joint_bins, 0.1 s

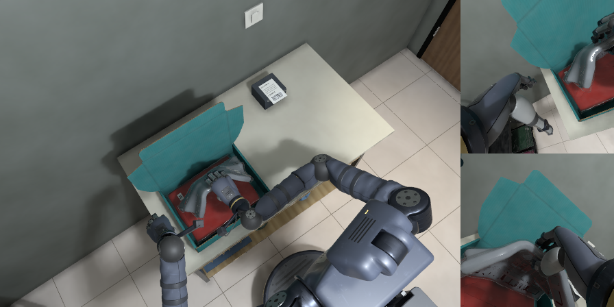R joints 58 -2 -87 92 -20 -91 85, 565 137 1041, 66 2 -75, 75 3 66, 21, tips 14 30 123, 21 66 124, 4 66 125, -13 65 122, -27 66 109. L joints 28 61 -10 120 55 -88 31, 498 351 1092, 0 0 -100, -100 0 0, 96, tips 15 12 123, 21 -106 124, 4 -106 125, -13 -107 122, -28 -104 102. Torso joints 774. Base. Camera 102 300 2336, 36 -20 -91, -61 -79 -6

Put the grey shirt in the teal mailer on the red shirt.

124 127 126 129 130 126 129 15 128 128 128 128 128 128 128 128 128 128 128 128 128 128 128 128 128 128 128 128 128 128 255 128 128 128 128 128 128 128 128 128 128 128 128 128 128 128 128 128 128 128
